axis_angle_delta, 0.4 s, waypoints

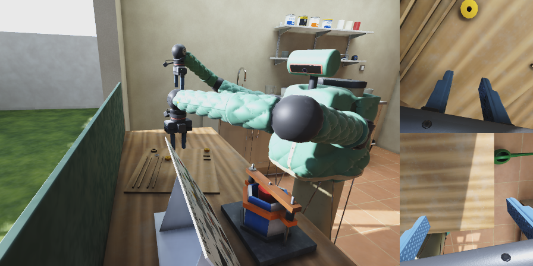R 568 -558 1174, 0 0 -100, 0 -100 0, 110. L 724 -71 974, -1 0 -100, -100 -10 1, 38. Camera 991 786 1344, -37 -87 -32, -92 38 3

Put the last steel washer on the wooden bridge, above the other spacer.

right position: 0.0 0.0 0.0; rotation: -0.30 -0.95 -0.08 0.1
left position: 5.6 -14.5 -4.1; rotation: -0.01 -0.01 -1.00 23.8
